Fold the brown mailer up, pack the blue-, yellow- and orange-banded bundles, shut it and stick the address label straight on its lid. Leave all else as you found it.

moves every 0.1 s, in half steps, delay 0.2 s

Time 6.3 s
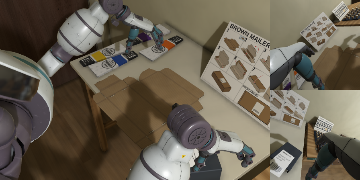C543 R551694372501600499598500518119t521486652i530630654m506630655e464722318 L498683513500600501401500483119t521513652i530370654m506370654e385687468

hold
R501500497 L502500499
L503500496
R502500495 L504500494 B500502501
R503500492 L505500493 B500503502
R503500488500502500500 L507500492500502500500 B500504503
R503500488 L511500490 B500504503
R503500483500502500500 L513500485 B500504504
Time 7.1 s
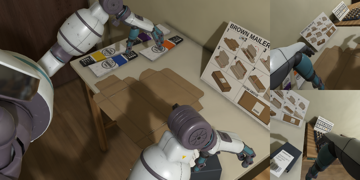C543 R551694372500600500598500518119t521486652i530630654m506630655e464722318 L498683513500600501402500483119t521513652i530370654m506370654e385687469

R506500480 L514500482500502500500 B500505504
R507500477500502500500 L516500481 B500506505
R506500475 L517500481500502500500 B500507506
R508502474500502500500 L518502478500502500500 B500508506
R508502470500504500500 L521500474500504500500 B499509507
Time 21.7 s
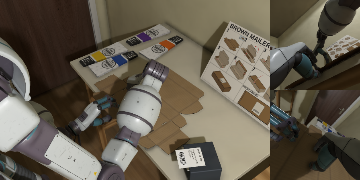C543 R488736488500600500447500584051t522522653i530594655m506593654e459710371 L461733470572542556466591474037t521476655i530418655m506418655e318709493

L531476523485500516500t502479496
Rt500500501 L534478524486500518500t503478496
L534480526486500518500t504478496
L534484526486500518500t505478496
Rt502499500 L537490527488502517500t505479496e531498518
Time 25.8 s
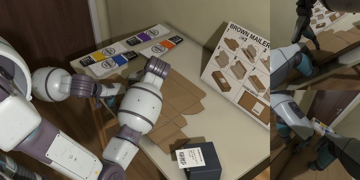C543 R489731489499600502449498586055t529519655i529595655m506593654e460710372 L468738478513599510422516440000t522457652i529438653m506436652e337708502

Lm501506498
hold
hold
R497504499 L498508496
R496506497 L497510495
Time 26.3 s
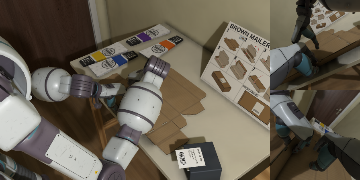C543 R489731489499600502449498586051t522522654i529594655m506593654e460710372 L468738478513599510422517440000t523457652i533439654m507437653e336708502

hold
hold
hold
R514482502t500501500i501498500m500499500 L498508496510500489500
R528462507t500505500i501495500m500495500 L496506495519500475500
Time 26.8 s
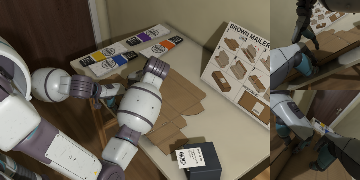C543 R489732489499600502449498586051t522522654i529594655m506593654e459710372 L468738477513599510422517440000t523457652i533439654m507437653e336708502

R539456508i500495500 L496500495517500476500
R545470510t500505500i500494500m500495500 L500494500511500486500
R560484509501500502500t500505500i500494500m500495500 L501482502e499496507
R576492510504500503500t499505500i500494500m500495500 L499470503500500500500t502481493i496516493m500506497
R591498510506500504500t499505500i500494500m500495500 L498464505
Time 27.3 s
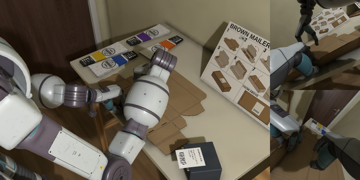C543 R497724490499600502449498586040t522527654i530587655m506588654e465707375 L468737477526594521426534442000t523456652i533439654m507437653e330709500

R602498509509500505500t500505500i500494500m500495500 L497464504497500504500
R608498508509500505500t500506500i500494500m500495500e542464528 L495468503497502504500
R607498506509500505500t500506500i500494500m500495500e542464531 L492474502497502504500
R596500505508500503500t500506500i500494500m500495500 L488478503497500504500t501479493i492515493
R582504500506500504500t500506500i500494500m500495500 L483484502497500504500
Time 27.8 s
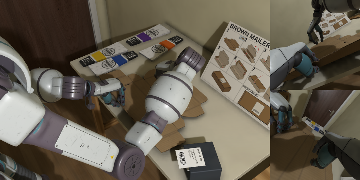C543 R522723493495600508449490586024t522535654i530578655m506580654e476700381 L467728478525595519425532442000t524457652i536442653m506437653e332707502

R559506498t500506500i500494500m500495500 L478482500
R540514496t500506500i500494500m500495500 L473484500499500503500t503479493i497515493m500507496
R524542495t500506500i500494500m500495500 L470488497e483492510
R518564496t500506500i500494500m500495500 L470490497497500504500t505479493i499514493
R510566497t500506500m500495500 L479496497i503512495
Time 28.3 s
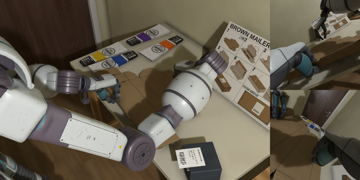C543 R538724493492599512449486585007t522544654i530569655m506572655e484692387 L462723478523596518424529442000t521457652i527440654m506437653e330706504

R504554500t500505499i500498499m500495500 L491498500
R502540499t500505498i500497498m500498499
R499536498t500510496i499494497m500497498 Lt506480493i501515493m501507496
R496530497t501520493i499485494m500494497
Rt502524490i499481492m500493496
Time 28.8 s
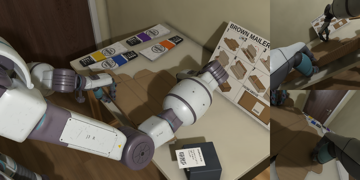C543 R541736492493599512449486585000t522552653i530566655m506566654e484692388 L459722478522596517424528441000t522456652i529439654m506437653e327705505

Rt502522490i499482492m500494497 Lt502480493i494517492
R495528504501500502500t503521491
R495526504t503521491i498482492
Lt503480493i498516493
hold
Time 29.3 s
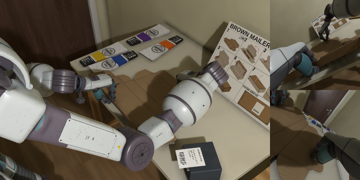C543 R541736492493599512450486585000t521555651i530566655m505562652e484692387 L458723477522596517424528441000t523456652i531439654m506437653e327705505

R495526504
Rm501497499 L512486512497500504500
L528470522494500510500
L542458528489500514500
L551458533488500517500
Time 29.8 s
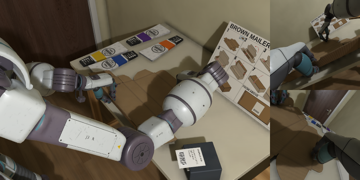C543 R541737492493599512450486585000t522556651i533565655m506562652e484692388 L459721478521597516423526441000t523457652i530440654m506437652e328705505

L557460535486500518500e587490520
L561462539486500518500t505478492i499513493m500505497e591486523
L567466543486500518500t503477492m500504498e592484520
L570476544486500518500e589484515
L571482546486500518500
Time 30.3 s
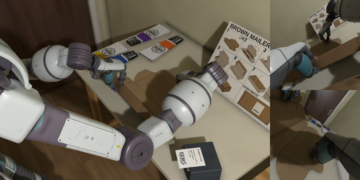C543 R541737492493599512449486585000t521556651i533565655m506562652e484692388 L469711485506600505421507439000t521458652i529441653m506438652e347703510

L571492546486500518500
L573498547485500520500t503480493i500515493m501506497
Rt503519491i497484493m500497498 L574504549484500521500
L573514547484500521500
Rt502518491i497485493 L571522546484500521500
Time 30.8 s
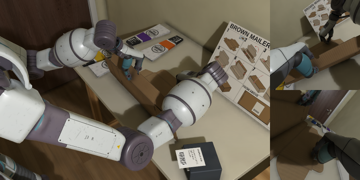C543 R541737492493599512449486585000t521556651i533565655m506562652e484692388 L485706495488599492422485440000t520457652i528440653m506437653e369698512

L565530542482500522500
Ri495486494 L561540539482498522500
Rt503518492 L556546538484498521500
Ri495486494 L551552533484500521500e556464506
L547556529484500521500e551454518
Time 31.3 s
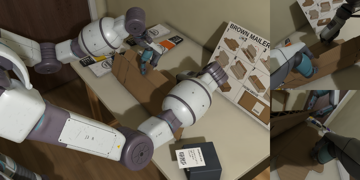C543 R540737492493599512449486585000t520557650i534563654m506562652e484692388 L500710505468592476428460444000t520457651i528440653m506437652e390691512

Rt504519493i496485493m501496498 L542560527484500521500e547450520
L528550517489500514500e532468511
L512532506495500504500e507492505
L500518500
hold
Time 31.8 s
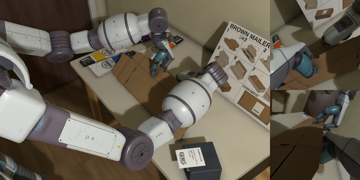C543 R540737492492599512449486585000t519557651i529565655m506564653e483692387 L509719511452580464437441451000t520457651i528439654m506437652e406678515

hold
L486500489506500490500
L471482481512500483500i501515494m500505498
L458472473515500480500
L455474471515498480500
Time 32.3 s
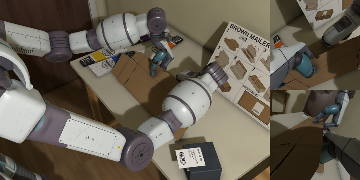C543 R540737492492599512449486585000t519558651i528566655m506564653e483692387 L508717510456583467434445449000t520456651i528439654m506437652e404679515

L453478467516500479500
R503520501 L449482462516500479500
R510508493498504501500 L443486459516500479500
R520490482497508504500 L437490457515500480500
R536464460495514509500i501481492 L437496457515500480500
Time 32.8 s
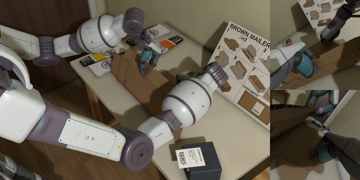C543 R540737492492599512449486585000t519558651i528566655m506564653e484692387 L496708503473594480426466442000t521457651i533440654m506437653e388686519

R546438447494520512500 L438502459516500481500
R549432435493530517500 L441512460515500484500e427520500
R544440430491538522500 L444518462511500486500t503480493i495515492e430518498
R542450426490546525500 L451524468509498487500e436518495
R540458426491550527500 L458528473508498489500
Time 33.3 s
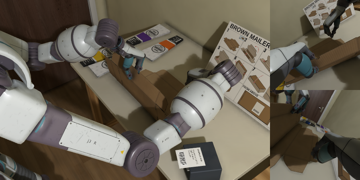C543 R549724480484598510467486593000t520558651i533564655m506564653e487691381 L483706493490599493422488439000t521457651i533441654m506437653e370693520

R534462428491552528500 L465526477508498489500
R525466432493554528500t503512496i496487495m500496499 L468526480508498489500
R513478443495552527500t502504498i497493497m499499500 L467534478510496489500i492514493m500506497
R502490453497550526500t501496500i498497499m499502501 L467544478511496486500
R493500468499544525500t501494500i500499499m499503501e456536477 L470552479511496486500
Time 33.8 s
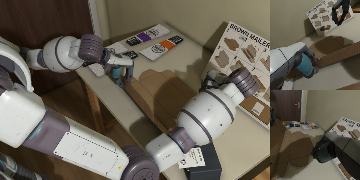C543 R557713464468594513509489599000t520558651i532565655m506564653e487693369 L474711488500600500422500437000t522458652i536443653m506437653e357697518

R487508477502542523500 L473558482511496486500t504478493m501507496
R482516486504538522500i500499500 L481560487510496489500
R481524484503538521500 L488562493507498492500e460508486
R481530487504536518500 L496562495505498496500e470506488
R479538488505534515500m501499500 L498564496503496496500e478508486
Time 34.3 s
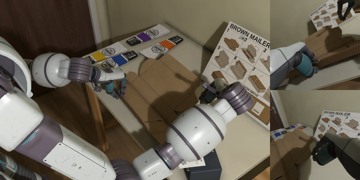C543 R554712456456584531551495586000t519552651i531565655m505567654e476702362 L468724484512599511425516435000t521458652i533442653m506437653e343701513

R474548492505532515500 L497558495
R471556496506530513500 L496548497
R469564499507526510500 L498536496495500504500
R470570501507522505500t501501501e428530488 L496530497493500508500
R479552501504514505500i500499500e455518484 L498520496
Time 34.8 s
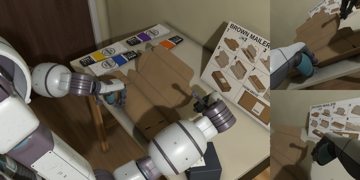C543 R549722455457577548574500568000t519552651i531565655m505566654e459711360 L467737483514598513427519434000t521458652i533442653m506437653e338703510

Lt506477492
R503504501500502500500t502501500 Lt503478492i496511494m500506497
R503502501
Ri499498499
L497512499
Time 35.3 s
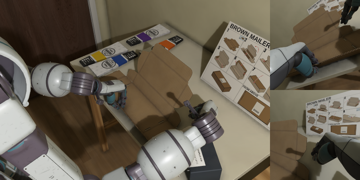C543 R545730455459574553579500561000t519552652i531565655m506566654e449715358 L467738483512599510427516434000t520458652i532442653m506435653e338703510

R503500501 L497502499
L497498499499498503500
R504498503 L498496501
R503498501 L502496504499494503500
R502502499500502500500 L504498505500490500500
R502504499 L506502504500488500500
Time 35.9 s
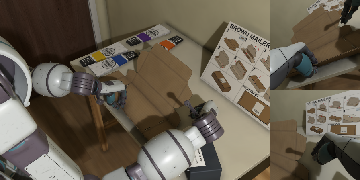C543 R546730456459574553579500561000t519552652i531565655m506566654e449715358 L467737483511599510427515433000t520457652i531441653m506435653e338704510

L504502503501488502500e515506489
R503500501 L504502503499490503500
L503504501
L500512500500496500500
L500518500
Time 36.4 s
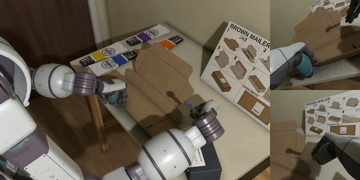C543 R546730456460574554580500560000t519552652i531565655m506566654e450715358 L468737483510599511432515428000t520457652i531441653m506435653e341705507

L500520500
L498520501499500503500
hold
hold
Ri500499499
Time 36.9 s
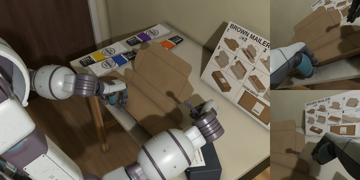C543 R546730455460574554580500560000t519552652i531565655m506566654e450715358 L468738484510599511434515427000t519457652i531441653m506435653e341705506

hold
Ri500499500
R504500503
R504496505
Ri500498499
R504498503
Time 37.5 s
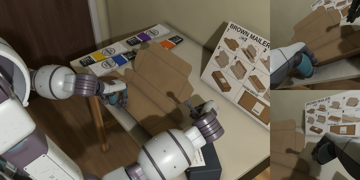C543 R546730455460574554580500560000t519552652i531565655m506566654e450715358 L468738484510599511434515427000t519457652i531441653m506435653e341706506

hold
hold
hold
R485516516500502500500e487506495
R469530528500504500500e482506477
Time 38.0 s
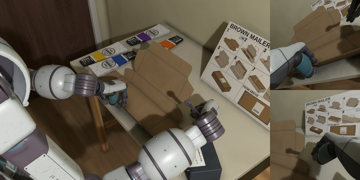C543 R547730456460574554580500560000t519552652i531565655m506566654e450715358 L468738484510599511434515427000t519457652i531441653m506435653e341706506

R457532525e474508473
R461514512
R460498495500502500500
R457488485
R454480487
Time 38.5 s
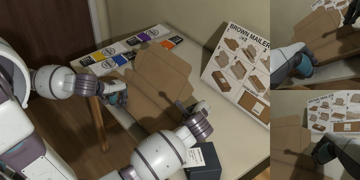C543 R539734460461574554581500559000t519553652i531565655m506566654e446716354 L468738484510599511434515427000t519457652i531441653m506435653e341706506

R453480494
R455484499t501500500
R458490500
R463498502
R467500509t502509497i499489497m501496498e486500480
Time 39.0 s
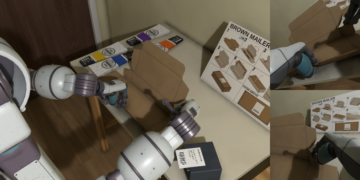C543 R527729457462575554581500558000t519553652i531565655m505566654e437718350 L468738484510599511434515427000t519457652i531441653m506435653e341706506

R470504525t504519493i499486494m501493497e501496475
R472504538t504523490i498483492m501492496e505498491
R481506534t505522491e498502505
R488506512t505522491
R496508460
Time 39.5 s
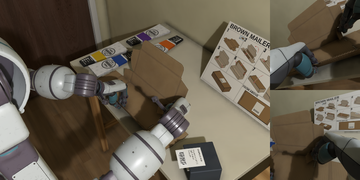C543 R519729462461575554581500558000t519555651i532562654m506565654e434718346 L468738484510599511434515427000t519457652i531441653m506435653e341706506

R500508407t504514495i498490496m500496498
R501506377t503506497i499494498m499498499
R498502375t502499500i500499500m499501500e468484409
R492500386t501497500i501500500
R483500400
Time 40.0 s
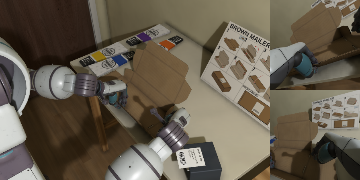C543 R518730445462575554581500558000t519555651i531564655m505565654e430717335 L468738484510599511434515427000t519457652i531441653m506435653e341706506

R455500415
R428502428i499500500e420484439
R422506462
R435508498
R452512534i500499499m501500500
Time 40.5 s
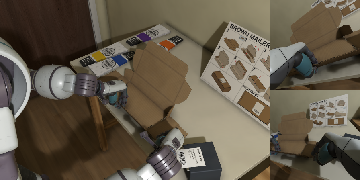C543 R507730422462575555582499558000t519552651i531565655m505566654e416712315 L468738484510599511434515427000t519457652i531441653m506435653e341706506

R465516552t502500500
R497512555
R527504547
R540494541e543514539
R533494542
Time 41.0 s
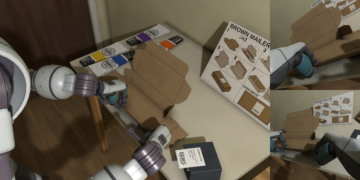C543 R499732430462574555581499558000t519552651i531563654m506566654e407714318 L468738484510599511434515427000t519457652i531441653m506435653e341706506

R522486547
R511486550
R495490549
R480496547
R471502545
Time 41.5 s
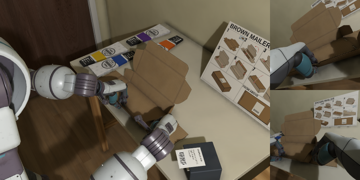C543 R504730441461574554581500558000t519552651i531564654m506566654e417717327 L468738484510599511434515426000t519457652i531441653m506435653e341706506

R472502540
R496504520
R528506493e515500504
R563508470e539494493
R584508453t501501500e554490483
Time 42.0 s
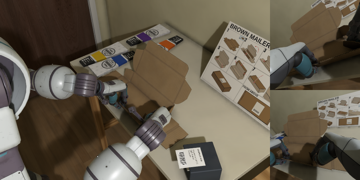C543 R500730449461575554581500558000t519552651i531564654m506566654e415718333 L468738484510599511434515427000t519457652i531441653m506435653e341706506

R582504441e553486472
R568502434496500497500
R554494432489500492500
R544488430482500486500
R535482425476500483500
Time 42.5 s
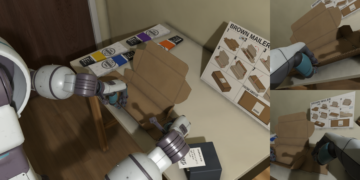C543 R518730436462576553581500558000t519552651i531565654m506566654e426716328 L468738484510599511434515427000t519457652i531441653m506435653e341706506

R528482424471500481500
R516486450480500485500i499498500e511484468
R507496481e502496490
hold
hold
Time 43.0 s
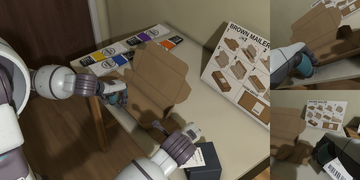C543 R525727419473588539581499558000t519552651i531565655m506566654e432710315 L468738484510599511434515427000t519457652i531441653m506435653e341706506

hold
hold
hold
R500504500
hold
hold
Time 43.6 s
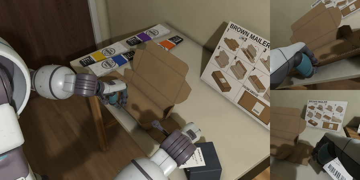C543 R525727419473588539581499558000t519552651i531564655m506566654e432710316 L468738484510599511434515427000t519457652i531441653m506435653e341706506

hold
R503502501 L499508498
R503504501 L499496498
R504506500501500502500 L500480500e507496505
L503462501e513492509
R502504499 L506450504e521490512
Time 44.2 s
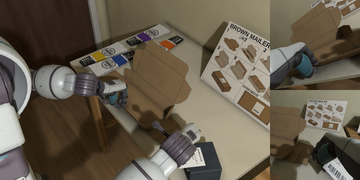C543 R526728419473588539581499558000t519552651i531564655m506566654e432710315 L468737483509599511434514426000t519457652i531441653m506435653e342706506

R500506500 L510446506e525492510
R500508500 L514444511e530494512
R500506500501500502500 L520446515e534492510
R500506500 L520456515e532492511
R502504499 L519468513
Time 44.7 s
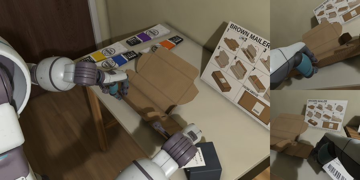C543 R526728419472588539581500559000t519552651i531564655m506566654e432710316 L471724485510599511434515426000t520457651i531441653m506435653e347704509

L511486508
hold
hold
hold
hold
L500500500
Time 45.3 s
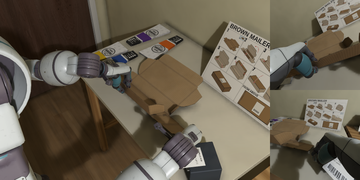C543 R526729419472588539581500559000t519552651i531564655m506566654e432710316 L474718487509599511434514426000t520456651i531441653m506435653e352703510

Ri500499499 L501498502
hold
Ri500499500 L501500502
Ri500499500
hold
hold
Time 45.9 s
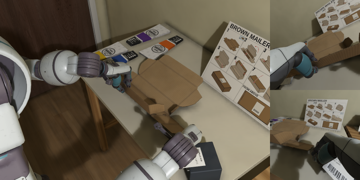C543 R526729419472588539581500559000t519552651i531565655m506566654e432710316 L474718488509599511434514426000t520456651i531441653m506435653e352703511

R492508511517500512500 L500500500
R484514521530498521500
R482514527534498524500 L500498500
R483506526527498518500
R483498526515500513500
R480492527507500505500 L501506493
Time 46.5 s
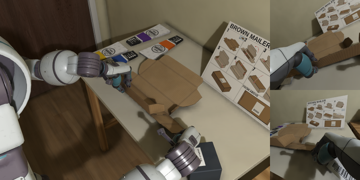C543 R524730423462577552581500559000t519552651i531564655m506566654e429712319 L474717488509599511434514426000t519456651i531441653m506435653e353703511

R481482529 L495516485
R480476527 L487532477t510482494i498513494m501508496
R485472520e503504512 L478544482
R484478519e499504512 L477554484
R483482519e498504510 L481558489
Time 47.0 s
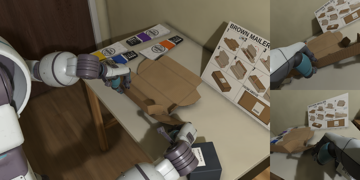C543 R520727429459571557581499559000t519552651i531564655m506566654e428714322 L472720487509599511434514426000t516456651i531441653m506435653e351703510

R484484519e500502509 L487558491t510480494m500506497
R484490519 L493554495
R486492518 L496548497
R487502515 L499542498e488500499
R486512513 L498538501
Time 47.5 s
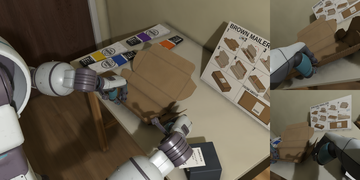C543 R516722434459571557581499559000t519552651i531564655m506566654e427715324 L468733484509599511434514426000t517457652i531441653m506436653e343705507

R485522511 L499526503
R485528514 L498528501t507479493i498513494
R485526520t502502500 L499528503
R483520530i500498499
R478514537
